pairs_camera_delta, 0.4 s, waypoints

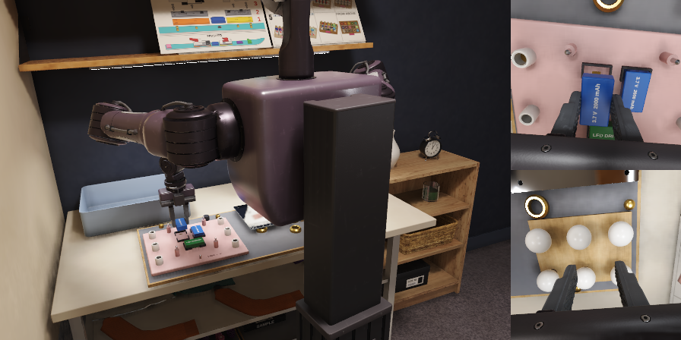R 166 21 1509, 4 94 34, -36 -30 89, 43. L -250 172 1320, 4 94 35, 93 -16 32, 33. Base. Camera 1459, -4 -94 -34

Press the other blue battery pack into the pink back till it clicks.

R: position x=+0 y=+0 z=+0 rotation rx=+0.0 ry=-0.1 rz=+0.0 | L: position x=+1 y=+28 z=+11 rotation rx=+1.2 ry=+0.4 rz=-1.2 grip=-10 | base forward=+0 left=+0 turn_left=+0.0
